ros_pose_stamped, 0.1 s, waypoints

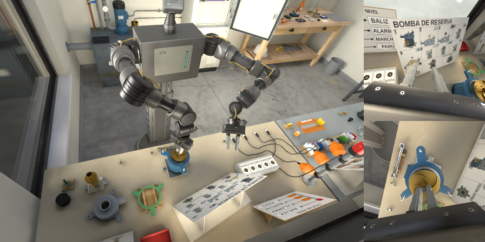R 514 -75 197, 0 0 -100, 83 55 0, 12. L 617 179 259, 73 -31 -61, -39 -92 0, 36. Base. Camera 985 -350 1082, -57 31 -76, 36 93 11
right_pose: {position: {x: 0.5142, y: -0.0751, z: 0.1969}, orientation: {x: -0.473, y: -0.881, z: 0.001, w: 0.001}}
right_gripper: {position: 0.0119}
left_pose: {position: {x: 0.6172, y: 0.1792, z: 0.2595}, orientation: {x: 0.879, y: -0.178, z: 0.433, w: 0.089}}
left_gripper: {position: 0.0358}
base: {forward: 0.0000, left: 0.0000, turn_left: 0.000}

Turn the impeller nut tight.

right_pose: {position: {x: 0.5154, y: -0.0753, z: 0.1973}, orientation: {x: -0.586, y: -0.810, z: 0.000, w: 0.001}}
right_gripper: {position: 0.0000}
